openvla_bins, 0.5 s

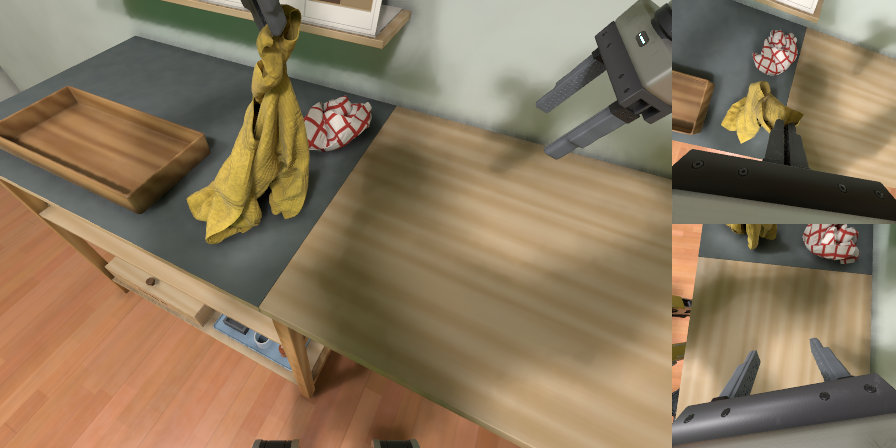R 267 -122 401, -38 40 83, 18 -85 49, 70. L -68 -210 335, 18 28 94, 91 30 -27, 4. Base. Head 0 52. Camera 1262, 0 -62 -79

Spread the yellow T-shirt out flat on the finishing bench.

141 149 112 131 114 165 163 158 82 66 176 149 118 9 128 128 128 128 128
